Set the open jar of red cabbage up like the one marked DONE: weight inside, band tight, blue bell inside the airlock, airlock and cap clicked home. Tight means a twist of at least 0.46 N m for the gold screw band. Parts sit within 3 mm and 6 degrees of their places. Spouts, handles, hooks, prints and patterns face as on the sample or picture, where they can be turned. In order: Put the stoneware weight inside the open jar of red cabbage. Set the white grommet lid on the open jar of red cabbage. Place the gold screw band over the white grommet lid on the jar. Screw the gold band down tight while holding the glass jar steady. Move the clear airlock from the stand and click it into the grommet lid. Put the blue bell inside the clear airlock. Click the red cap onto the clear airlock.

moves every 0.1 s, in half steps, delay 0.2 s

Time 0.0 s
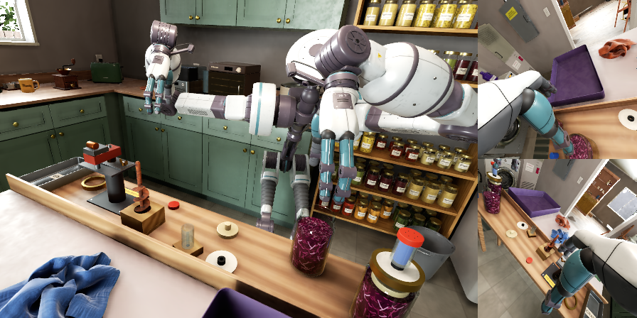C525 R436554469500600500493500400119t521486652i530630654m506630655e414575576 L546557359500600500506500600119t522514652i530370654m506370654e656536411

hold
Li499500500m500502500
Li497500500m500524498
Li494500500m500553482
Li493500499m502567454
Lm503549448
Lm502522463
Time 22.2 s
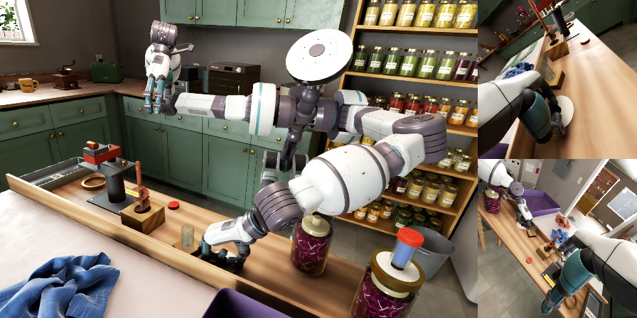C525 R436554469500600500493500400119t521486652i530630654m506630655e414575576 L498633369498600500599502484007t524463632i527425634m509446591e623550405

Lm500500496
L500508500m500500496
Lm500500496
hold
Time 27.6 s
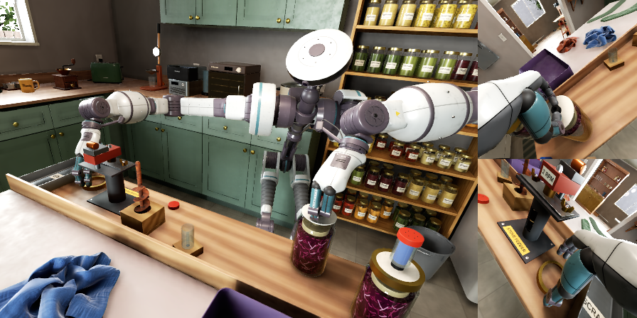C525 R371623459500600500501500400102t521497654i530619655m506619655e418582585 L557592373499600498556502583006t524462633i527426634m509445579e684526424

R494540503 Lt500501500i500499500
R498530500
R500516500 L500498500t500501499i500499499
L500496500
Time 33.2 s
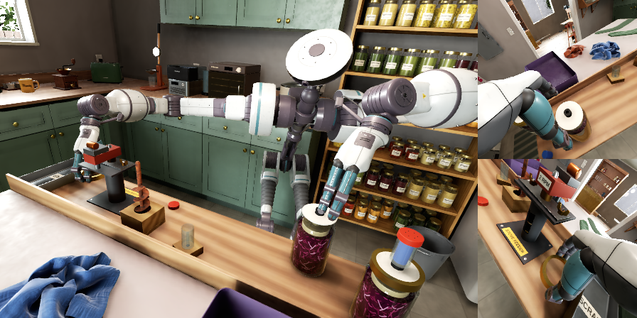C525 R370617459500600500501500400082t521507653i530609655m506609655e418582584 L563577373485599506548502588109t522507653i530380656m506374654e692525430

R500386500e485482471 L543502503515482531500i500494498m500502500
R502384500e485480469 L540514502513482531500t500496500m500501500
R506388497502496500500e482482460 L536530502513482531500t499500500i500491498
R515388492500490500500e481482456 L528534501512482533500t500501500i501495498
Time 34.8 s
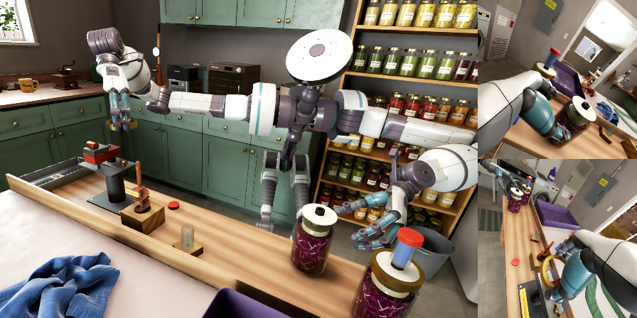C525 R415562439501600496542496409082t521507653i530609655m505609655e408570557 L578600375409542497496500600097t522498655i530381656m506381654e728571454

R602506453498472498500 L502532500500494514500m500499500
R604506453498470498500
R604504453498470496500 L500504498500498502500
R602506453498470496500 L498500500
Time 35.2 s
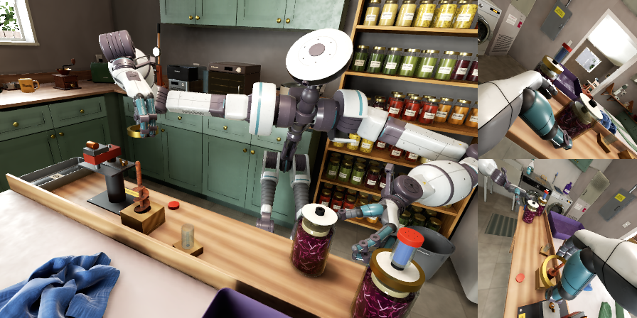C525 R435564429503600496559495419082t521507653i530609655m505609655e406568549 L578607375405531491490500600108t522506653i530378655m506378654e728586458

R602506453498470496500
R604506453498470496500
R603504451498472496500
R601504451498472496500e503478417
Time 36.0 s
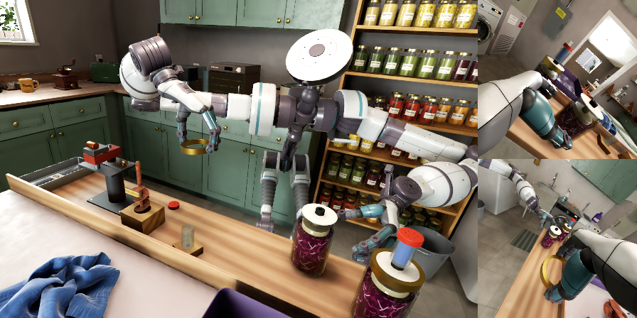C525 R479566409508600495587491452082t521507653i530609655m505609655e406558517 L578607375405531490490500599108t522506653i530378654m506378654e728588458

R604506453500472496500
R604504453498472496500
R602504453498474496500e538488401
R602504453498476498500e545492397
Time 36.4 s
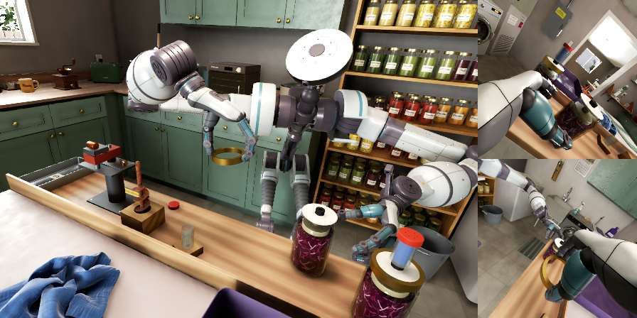C525 R500567399511599497595488471082t521507653i530609655m505609655e411554496 L578607375405531490490500599108t522506653i530378654m506378654e728587458

R601506451500476498500e551490398
R603504451500476496500e558488399
R603506451500476496500e562496401
R604510453498478496500e568498404
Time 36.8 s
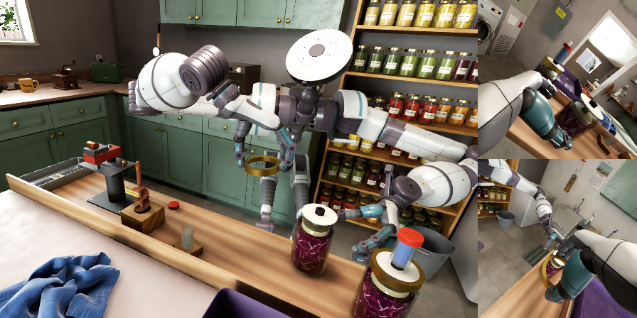C525 R522568389513599499599487489082t521507653i530609655m505609655e420551475 L578607375405531490490500599108t522506653i530378654m506378654e728587458

R600518453498480498500t499517500i500489500m501494499e569500412
R594528456500480498500e570506418
R579538463500486498500e557516436
R558552474
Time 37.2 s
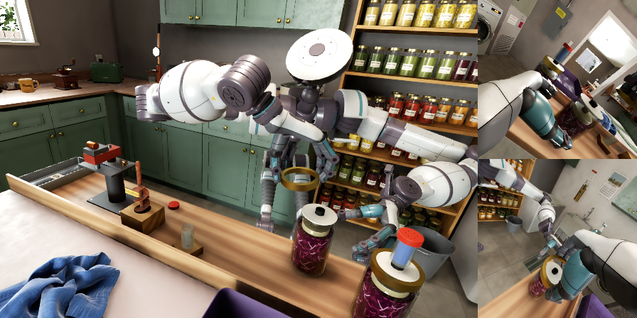C525 R544571379515599501599485505082t520507653i530609655m506609654e434550454 L578607375405531490490500599108t522506653i530378654m506378654e728587458

R533548484
R513540495498500498500
R502528500t502517500
hold
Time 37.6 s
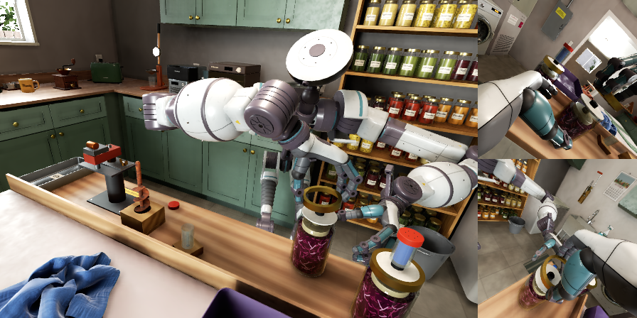C525 R555580374515599502598484510082t520507653i530609655m506609654e443554444 L578607375405531490490500599108t522506653i530378654m506378654e728587458

hold
hold
hold
hold
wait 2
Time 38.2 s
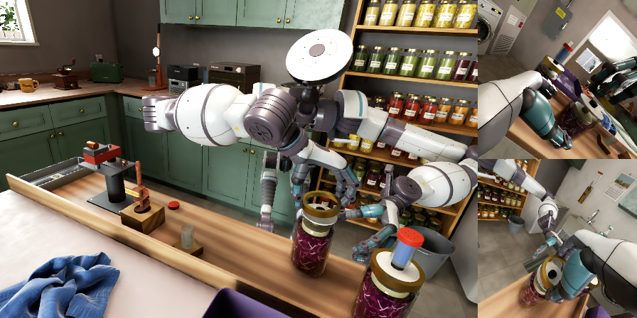C525 R555583374516599501598484510082t520506654i530609655m506609654e443555444 L578607375405531490490500599108t522506653i530378654m506378654e728587458

R498512500 L490504499t500499500i500501500
R498522502 L478506498t500495501i500503501m500502500
R498526502 L470510497t500499500i500502500
R498520500 L469510495t500498500i500502500m500501500
R502512500t502518500m500494500 L465512496t500492501i500505501m500503500
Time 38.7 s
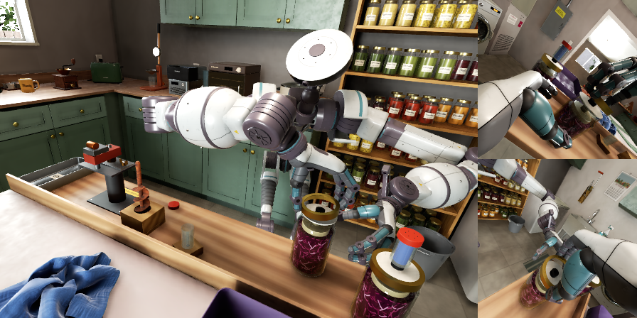C525 R554586374516599501598484510082t520506654i530609655m506609654e442556445 L575608375405531491490500600105t522504654i530379655m506379654e727589456

R506506501 L463512496t499500500i501500500m500501500e473514471
R510502501500500502500 L463512496t500502499
R510502501501500506500 L465510496i500498499
R508502501499500510500 L470510497
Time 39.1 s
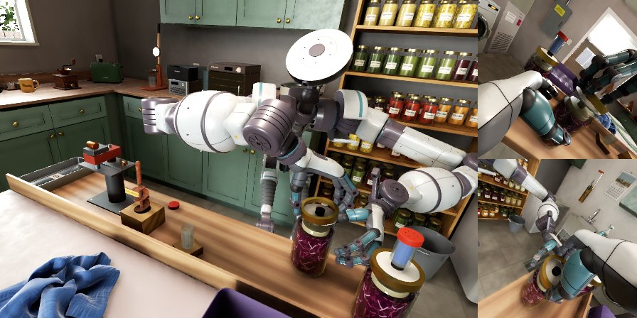C525 R555588375516599502598484510082t521506654i530609655m506609654e442557445 L568610374405531490490500599099t521501654i530382655m506381654e722593451

R508504501498500514500 L474508499
R508506501498500516500 L478508498
R506508501498500516500e519482486 L482506498
R502512500499500512500e509494493 L486504498
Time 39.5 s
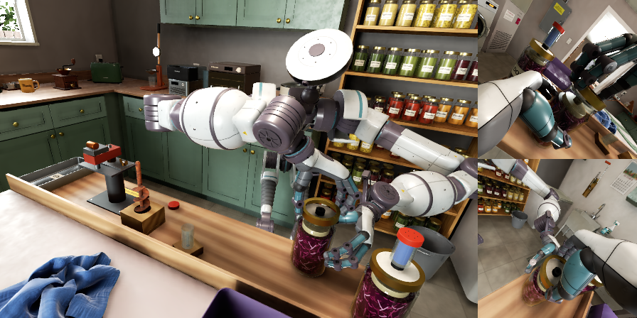C525 R556589375508600501599492510082t521506654i530609655m506609655e445554443 L561612374405531491490500600103t522504653i530381655m506381654e717596446

R500514500499500506500 L488504497
hold
R500506500
hold
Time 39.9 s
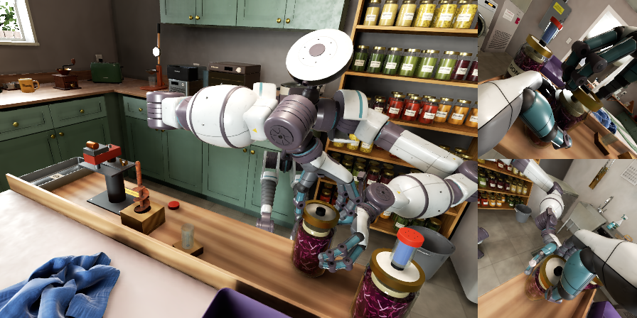C525 R556591375500600500599500510082t522506654i530609655m506609654e447552441 L558613373405531490490500599103t522504653i530381654m506381654e714598444

hold
R500502500500516500500t501528498i499482499m500491499 Lt500495500i500504500m500504500
R502502500500532500500t502537496i499476498m500488498 Lt500493500i500505500m500505500
R500502500500540500500 Lt500493500i500505500m500505500
R500502500500542500500t503540495i499474498m501486498e478482522 Lt500493500i500506500m500505500
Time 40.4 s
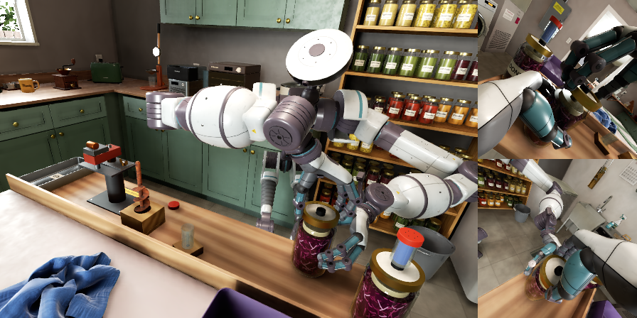C525 R557591375501600500600499506082t521507654i530609655m506609654e446552442 L558613373405531490490500599101t522503653i530382655m506381654e714598444

R502502500500542500500 Lt500499500i500506500m500505500
R502502500500542500500 Li500501500m500505500
R502502500500542500500 Lt500490501i500505501m500502500
R502502500500540500500e492478515 Lt501474500i500514501m500505500
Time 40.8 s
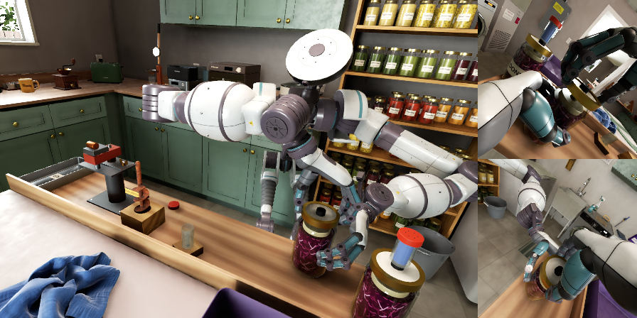C525 R557591375500600500597500477081t521507654i530608655m505608654e442547447 L558613373405531490490500599090t521498653i530388654m506387654e714598444

R502502500500540500500 Lt502460497i500523499m500510499
R502502500500542500500 Lt503457496i500526499m500513499
R502502500500542500500
R502502500500540500500e501476508 Lt503458495i499526498
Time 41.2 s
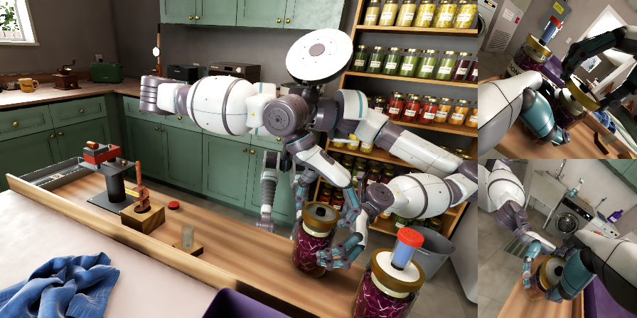C525 R557591375500600500586500450081t521507654i530608655m505608654e440542451 L558613373405531491490500600087t521496653i530389655m506388654e714598444

R502498502500540500500 L500492500
R502494500500540500500 L498484500
R502488500500542500500 L500480498500500498500
R502486502500542500500e516470496 L500478500500500498500e501474492
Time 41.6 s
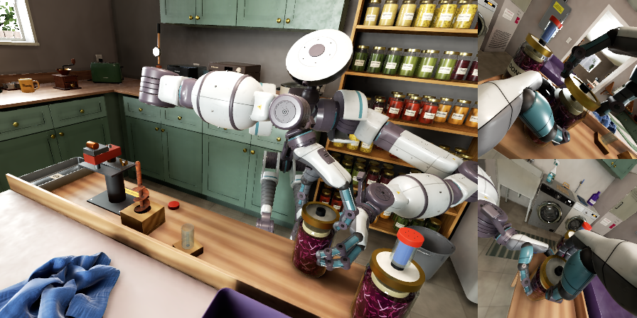C525 R557591374501600500568500427081t520507654i530608655m505608654e440536453 L558613373405531491490500600086t521495653i530389655m506388654e714598444

R502488502500548502500e521472490
R502494502500556502500e532468482 L500488502
R504498500502570502500 Lt508459495m501515498
R502500498502580502500e559454468
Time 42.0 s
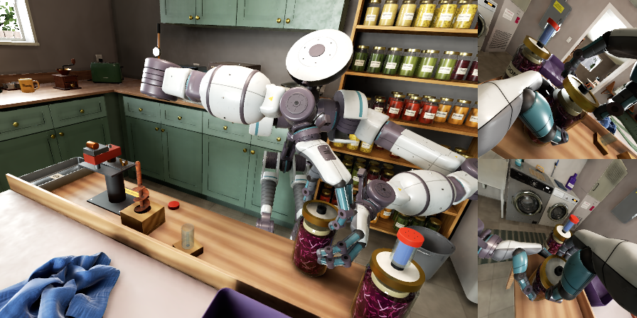C525 R557589374501600500542500409081t521507654i530608655m505608654e442530452 L558611373406532491490499600086t518495653i528388654m505387655e714595442

R504498500500574502500
R502500502500560502500
R500500502502534502500
R500498502502512502500
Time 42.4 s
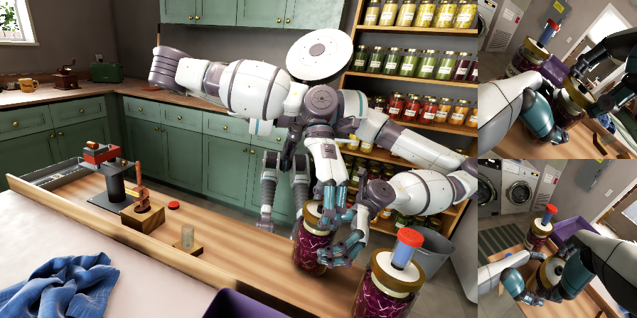C525 R558589373501600499491500400081t521507654i530608655m505608654e452522447 L558611373406532491490499599086t519495653i528388654m505388655e714594443

hold
hold
R502500504t503530498i499481499m501490499
R502500504502498500500t501510500i500493500m500497500 L502492504
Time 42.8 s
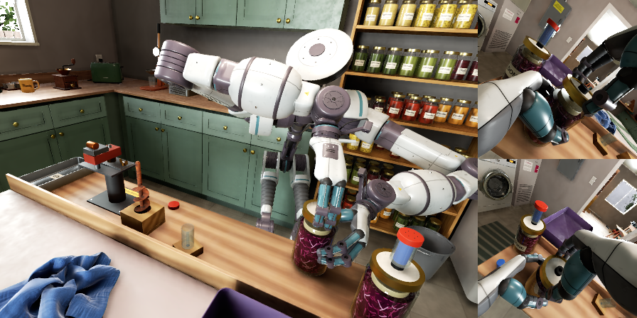C525 R557589373500600499476499403081t521507654i530608655m505608654e457519445 L558610373406532491490499600086t519495653i528388654m504388655e714594443

R502500502502494500500t500499500i500501500m500501500 L502494502498500502500
R500500502502488500500 L500494502
R500500504500468500500t499500500i500501500m500501500e467524514 L498494502498500504500
R498498504500446498500t499500500m500501500
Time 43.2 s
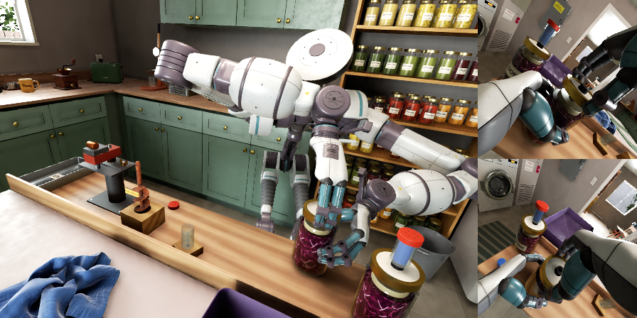C525 R558589373500600500478500402083t521506654i530609655m505609654e457519445 L558610373405531491490499599086t519495653i528388654m504388655e714595443

R496500504500428498500t500498500i500503500m500503500e445530534 Lt508459496i501527499
R497498506500418498500t500494500i500507500m501508500
R499496506500416498500t500493500i500508500m501510501
R498496504500422498500t500496500i500505500m500506501e462548516
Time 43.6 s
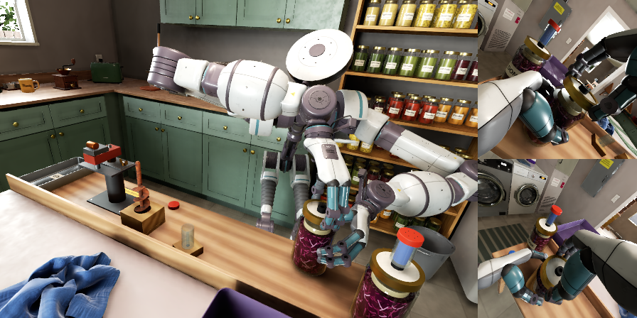C525 R558589374499600500513500401087t521504654i530611655m505611654e449524449 L558610373405530491490499599086t519495653i528389654m504388655e714596443

R496498500500426498500m500501500
R496500500500426498500
R496498502500426498500e493554487
R496496502502426498500 L500494502t509459495
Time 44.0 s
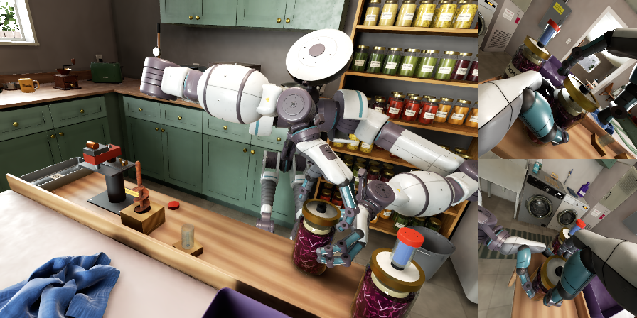C525 R557589374499600500564501424101t521498654i530618655m506619655e441532453 L558610373405530491490499599087t519495653i528389655m505388654e714597443

R496498500502426498500
R496498500500420500500e526552459 L502494500
R496500500500412500500 L504494502500500498500
R498498500502414500500
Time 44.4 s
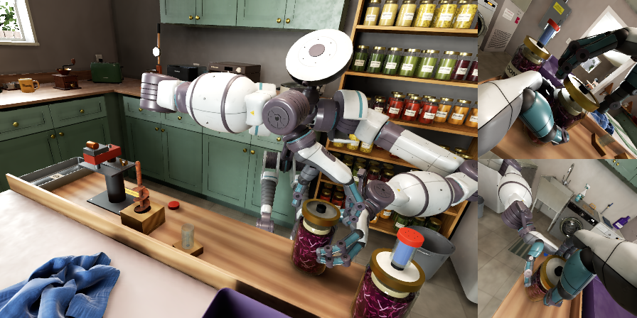C525 R557589375500600500594500467100t521498654i530618655m506618654e441542449 L558610373405530491490499599086t520495653i528389655m505388654e714597443

R498498500502422500500 L502494504500500498500
R500498500500446500500 L502492502500500498500
R500498502500476502500
R498498504502494502500
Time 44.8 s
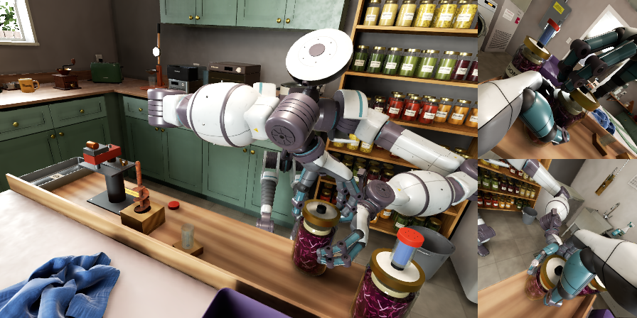C525 R556589374501600500597499526100t521498654i530618655m506618654e450550439 L558611373405531491490499599086t520495653i528388655m505388654e714596443

hold
R500498502t500499500i500501500m500499500 L502494502
R504500500t500502500i500498500m500496500
R506504499500502500500t500504500i500496500m500495500 L500494502500500502500
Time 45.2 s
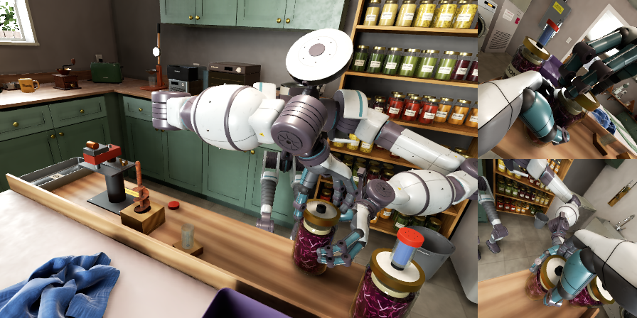C525 R556589374501600500593499536100t521498654i530618655m506618654e453550437 L558610373406532491490499599086t520495653i528388655m505388654e714595443

R506504499498504500500m500495500 L500494502498500504500
R502502502498508500500t500503499i500497499m500495500
R500498502500510500500t500503499i500496499m500495500
R500498504500512500500t500504500i500496500m500495500
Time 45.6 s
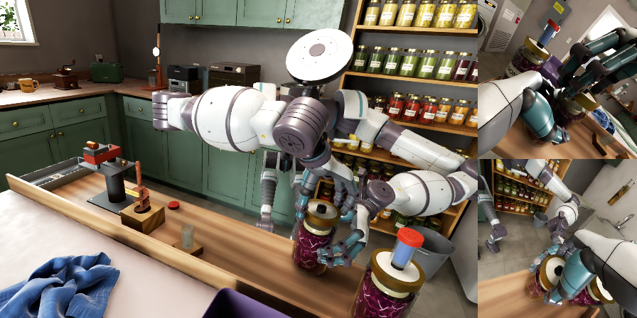C525 R557590374500600500594500535093t521501654i530615655m506613654e453550437 L558610373405530491490499599086t520495653i528388655m505388654e714596443

R500498502500518500500t500506500i500494500m500495500
R500498502500524500500t500502500i500493500m500500501
R500498502500538500500 L500494502
R502498504500554500500t501510501i500495501m500497500
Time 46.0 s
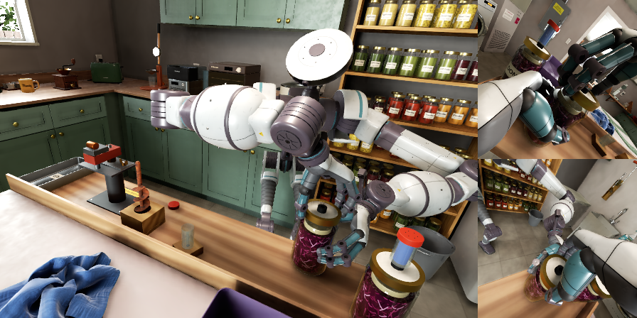C525 R557590374500600500597500526085t521504653i530610654m506609654e451549438 L558610373405530491490500599086t520495653i528388655m505388654e714597443

R502498504500568500500t502526500i499487501m500491499
R502498504498576500500t504540497i499478499m500487498
R504498504498578498500t504541495i499475497m500486497e469450546
R504498504498576498500
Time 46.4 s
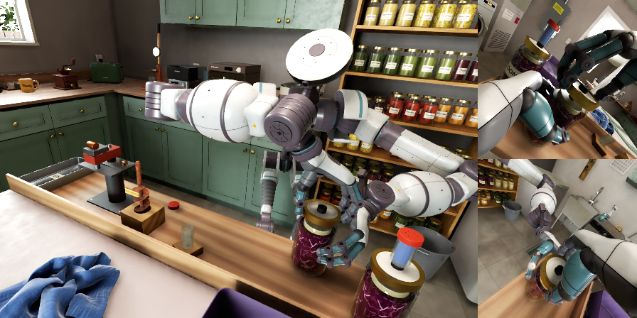C525 R557590374499600501600501490082t520505653i530608655m506608655e445544445 L558610373405530491490500600086t520495653i528388655m505388654e714597443

R504498502498574498500e493446529
R504498502498572498500m501487498
R504498502500572500500
R504498502498572500500e520468496
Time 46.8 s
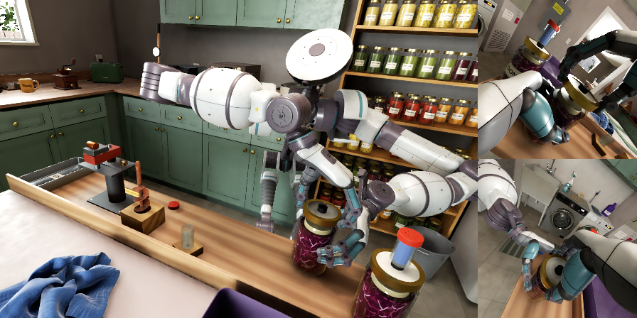C525 R557590374500600501580501440081t520506653i530607654m505607654e441533452 L558610373405530491490500600086t520495653i529388655m505388654e714597443

R504500502498574500500e519516474
R502502498498584500500e527538455
R502500496500590500500e549514449
R504498498500582502500
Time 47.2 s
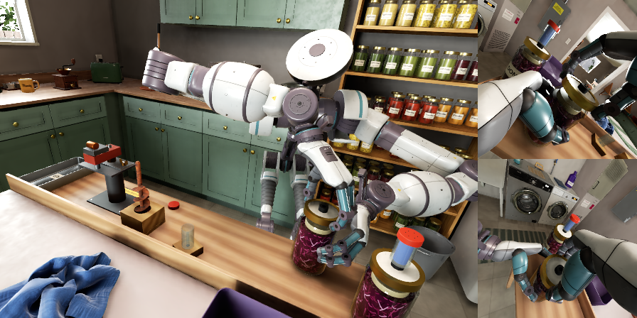C525 R558590374500600501539501408081t520507653i530607654m506608654e444527452 L558610373405530491490500600086t520495653i528388655m505388654e714597443

R506498501500566502500e558472464
R504498504500540502500
R500500502500516502500
R498500502
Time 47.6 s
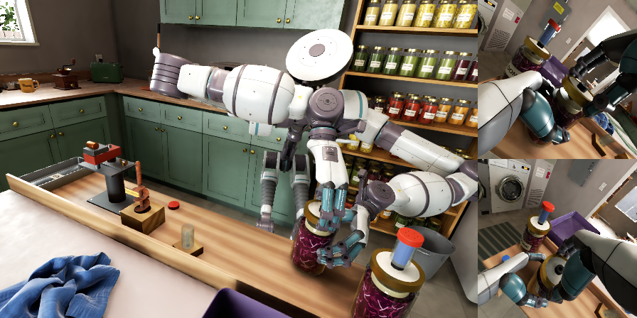C525 R558590373501600500483500401081t519507653i530607654m506608654e454527443 L558610373405530491490499600086t521495653i528388655m504388655e714596443

hold
Rt504530498i499481499m500490499
R502498502502498500500t501510500i500494500m500496500 L500492502500500498500
R502498502502496500500t500499500i500501500m500501500 L500492502502500496500
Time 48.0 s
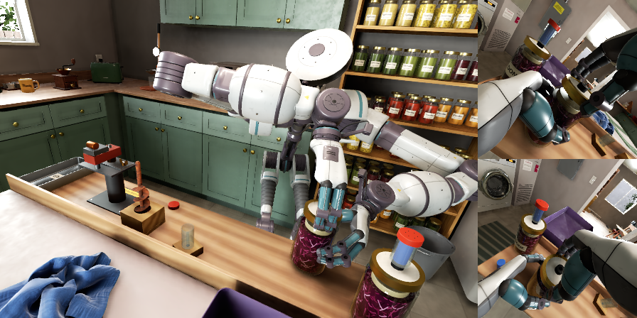C525 R558590373500600499476500403081t519507653i530607654m506608654e456526442 L558610373405530491490499600086t521495653i528388655m504388654e714596443

R502500502500494500500
R500500504500490500500m500501500 L498494500498500500500
R500498504500468500500t501500500i500501500 L500494500496500502500
R500498504500444500500t500498500i500502500m500503500e451530527 L500494500496500500500
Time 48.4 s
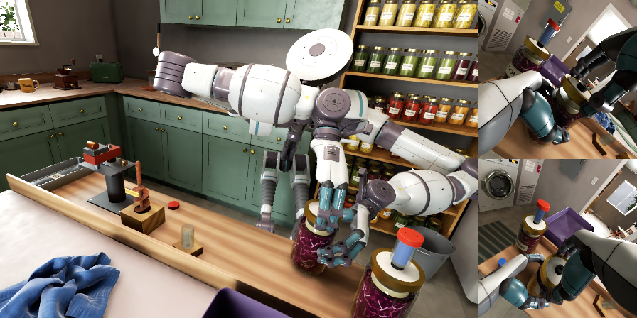C525 R558590373500600500479500402085t519504653i530609654m506610654e456526442 L558610373405531491490498599086t521495653i528388655m504388655e714595443

R499498506500426498500t501494500i500507500m501507500e442528538
R497500506502418498500t501491500i500509500m501510500
R496496504500416498500t501495500i500506500m500507500
R496498504500420498500m500502500e464546518
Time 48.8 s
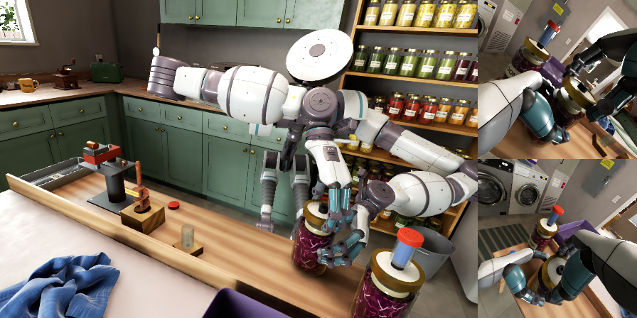C525 R559591373499600500514500401090t520502653i530612654m506613654e448530447 L558610373405530490490500599086t521495653i528388655m504388654e714597443

R496498502500424498500t501501500e475538511
R496500500500426498500 Lt506459495
R498498500500426498500m500499500
R498498502500426498500e508548477
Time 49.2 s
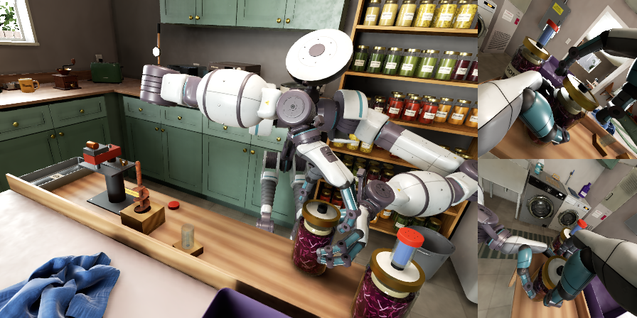C525 R558590374499600500566501425101t521497653i530618654m506619654e441536451 L558610373405531490490500599086t521495653i528388655m505388654e714596443

R496498502502422498500
R496500500502416500500e532554458
R496500500502412500500 L502494502502500500500
R498500500502416500500 L502494504
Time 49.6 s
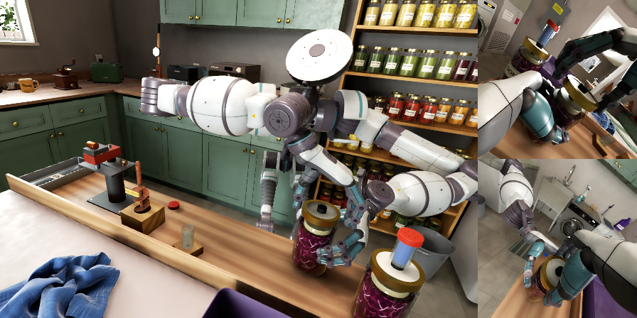C525 R557590374500600499595500469101t521497653i530618654m506619654e442545448 L558610373405531490490500599086t520495653i528388655m505388654e714596443

R498498500500426500500 L502494504502500500500
R500498502500452502500e541514465 L502492504502500500500
R500498504502478502500
hold
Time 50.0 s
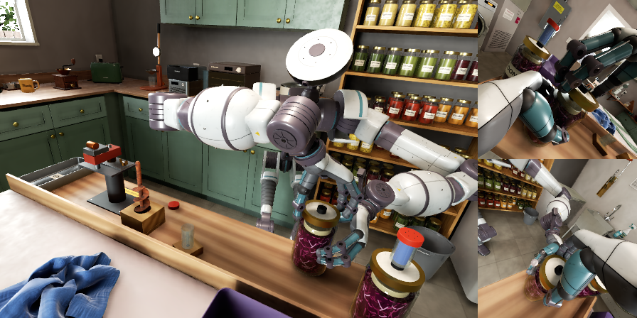C525 R557590374501600499596499528101t521497653i530618654m506619654e451552438 L558611373405531491490499599086t520495653i528388655m505388654e714596443

R500500502500500502500
hold
Rt500501500i500498500m500499500
Rt500505500i500495500m500495500 L502494502498500500500
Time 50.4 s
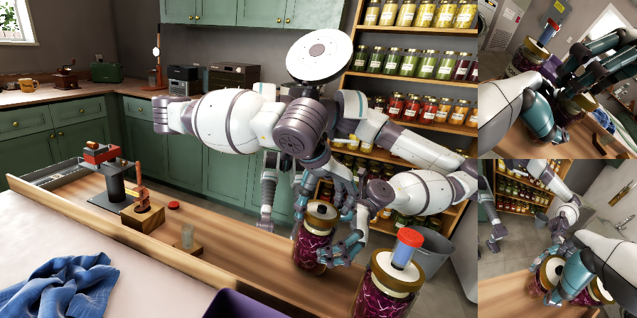C525 R557590374501600500593499536101t521497653i530618654m506618654e453553436 L558610373405531491490498599086t520495653i528388655m505388654e714595443

R500500502500502500500i500494500 L502494500496500498500
R500500502500506500500t500505500i500494500m500495500
R500498502500508500500t500505500i500494500m500495500
R500498504500510500500t500505500i500494500m500495500
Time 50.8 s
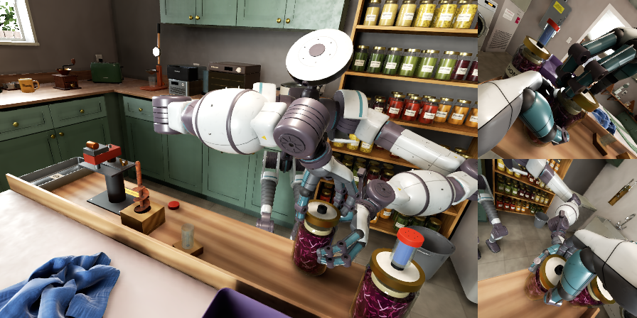C525 R557591374500600500593500536093t521501653i530614654m506615654e453553436 L558611373406532491490499599086t520495653i528388655m505388654e714595443

R500498504500512500500t500499500i500494500m500495500
R500498504500518500500i499500500m500495500
R500498502500526500500m500495500 Lt509459496m501514499
R500498502500542500500t501501500m499500500
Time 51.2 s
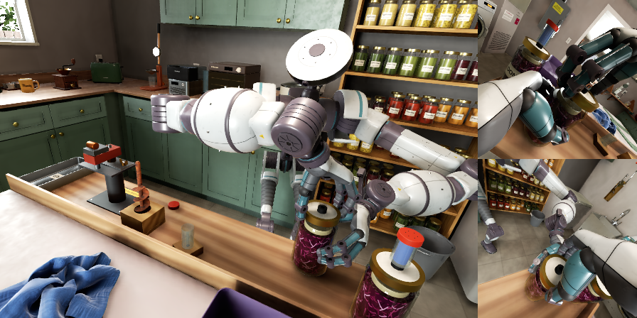C525 R557591374500600500596500529085t520503653i530609654m506609654e452552437 L558610373406532491490500600086t519495653i529388655m505388654e714595443

R502498504500558500500t502513501i500491500m500497500e462482536
R502498504498570498500t502528499i500481499m500492499
R502498504498576498500t503541496i500473497m500486498
R504498504498580498500e470454541
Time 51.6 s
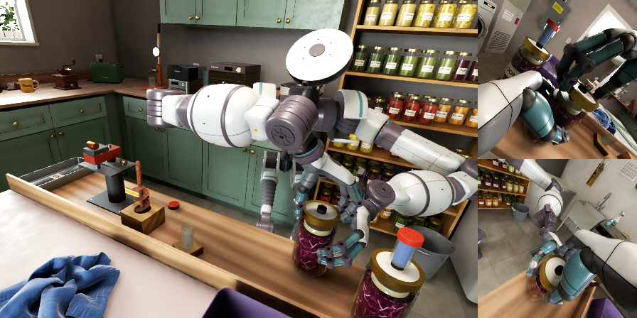C525 R557591374499600501600501501085t520503653i529608654m506608654e447549442 L558611373406532491490500600087t520495653i529388655m505388655e714595443

R504498504500578498500t503540495i499473497m500485498
R504500502500576498500e493450525
R504498502498574500500
R504498502498574500500e513450507
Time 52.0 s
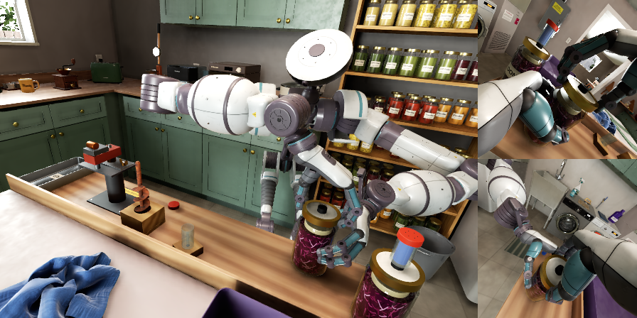C525 R557591374500600501585501448081t519505653i530606654m506607654e441540450 L558611373406532491490500600087t519495653i529388655m505388655e714596443

R504498502498574500500e519478490
R504500500500582500500e528518465
R502502498500592502500e540538445
R502500498500590502500t505540496e554518444
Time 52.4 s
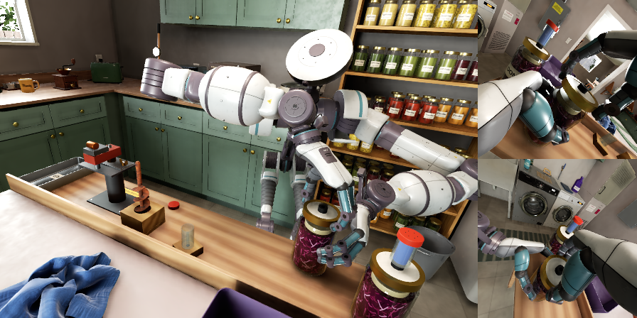C525 R558591374500600501547500412081t519505653i530606654m505607654e443531452 L558610373406532491490500600087t519495653i529389655m505388655e714595443

R504500500500578502500
R504498502500554502500e549478469
R502498504500526502500
hold
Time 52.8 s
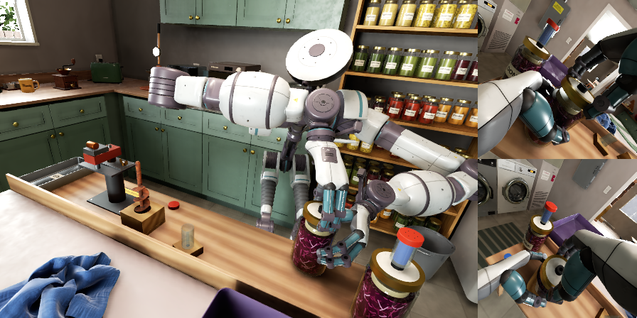C525 R558591373501600500487500401081t519505653i530606654m505606654e452535442 L558611373406532491490500600087t520495653i528389655m505388655e714595443

hold
hold
Rt503521500i500487500m500492500 L500492502500500500500
R502498504502498500500t499500500i500499500m500499500 L498492504502500500500
